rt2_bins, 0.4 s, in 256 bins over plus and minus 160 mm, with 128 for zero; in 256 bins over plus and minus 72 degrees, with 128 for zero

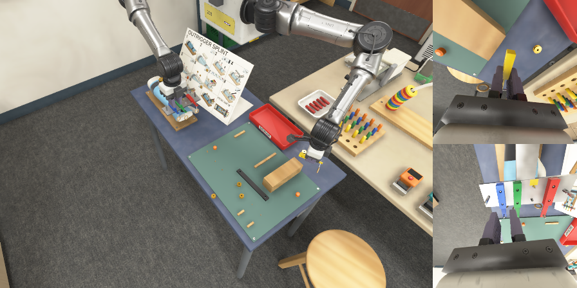R 457 159 175, 4 0 -100, -100 -1 -4, 20. L 173 671 77, -5 -1 -100, -92 -38 6, 12. Base. Camera 817 871 927, -38 -46 -80, -77 64 -1

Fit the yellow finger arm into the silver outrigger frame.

0 120 125 144 128 117 148 200 156 67 155 121 143 140 254 128 128 128
